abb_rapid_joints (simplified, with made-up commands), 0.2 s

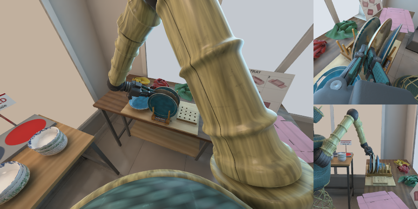R joints 138 -12 29 102 -59 -90 170, 678 -89 194, 3 -89 -45, -96 10 -26, 6. Torso joints 556. Base. Head -11 43. Camera 132 -16 609, 72 -14 -68, -19 -98 0
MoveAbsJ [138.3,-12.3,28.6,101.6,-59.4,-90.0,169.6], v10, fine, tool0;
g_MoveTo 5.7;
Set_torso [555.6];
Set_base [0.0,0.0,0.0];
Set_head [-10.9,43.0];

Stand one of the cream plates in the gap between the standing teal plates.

MoveAbsJ [138.1,-12.6,28.3,101.4,-59.4,-90.3,169.4], v10, fine, tool0;
g_MoveTo 0.4;
